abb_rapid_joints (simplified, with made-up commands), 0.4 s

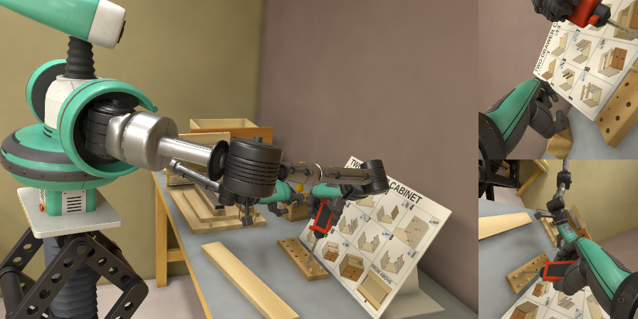R joints 85 59 -94 64 146 -78 -116, 527 -308 172, 23 29 -93, -25 94 24, 35, tips 2 16 123, 20 64 124, 4 68 124, -12 72 121, -29 67 109. L joints 54 5 -83 75 -31 -58 65, 591 -120 108, 73 13 -67, -64 49 -59, 10, tips 17 -29 106, 18 -65 108, 7 -44 74, -10 -40 66, -21 -39 60. Torso joints 321. Base. Camera -234 -1080 646, 52 80 -30, 85 -53 5
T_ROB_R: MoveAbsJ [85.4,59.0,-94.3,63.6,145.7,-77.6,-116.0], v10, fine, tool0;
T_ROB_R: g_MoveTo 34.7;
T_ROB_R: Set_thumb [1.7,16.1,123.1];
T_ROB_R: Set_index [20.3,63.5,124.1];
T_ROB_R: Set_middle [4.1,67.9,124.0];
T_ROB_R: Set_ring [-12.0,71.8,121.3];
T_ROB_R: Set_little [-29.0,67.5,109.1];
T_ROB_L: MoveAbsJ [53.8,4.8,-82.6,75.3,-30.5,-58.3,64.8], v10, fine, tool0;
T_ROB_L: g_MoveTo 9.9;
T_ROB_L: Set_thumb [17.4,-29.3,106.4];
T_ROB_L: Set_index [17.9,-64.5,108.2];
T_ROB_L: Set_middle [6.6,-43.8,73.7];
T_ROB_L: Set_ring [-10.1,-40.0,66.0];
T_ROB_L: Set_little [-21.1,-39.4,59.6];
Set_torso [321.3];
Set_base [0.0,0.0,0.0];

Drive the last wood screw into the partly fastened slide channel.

T_ROB_R: MoveAbsJ [85.2,59.0,-94.2,63.7,145.7,-77.3,-116.2], v10, fine, tool0;
T_ROB_R: g_MoveTo 19.8;
T_ROB_R: Set_thumb [6.6,63.3,106.3];
T_ROB_R: Set_index [20.0,42.8,115.4];
T_ROB_R: Set_middle [4.2,55.6,119.8];
T_ROB_R: Set_ring [-12.2,66.6,119.9];
T_ROB_R: Set_little [-27.5,66.2,109.0];
T_ROB_L: MoveAbsJ [53.8,4.9,-82.6,75.4,-30.6,-58.3,64.8], v10, fine, tool0;
T_ROB_L: g_MoveTo 10.3;
T_ROB_L: Set_thumb [17.2,-28.4,106.5];
T_ROB_L: Set_middle [6.6,-43.9,73.8];
T_ROB_L: Set_ring [-10.2,-39.9,66.0];
T_ROB_L: Set_little [-21.6,-39.4,59.0];
Set_base [0.0,0.1,0.0];
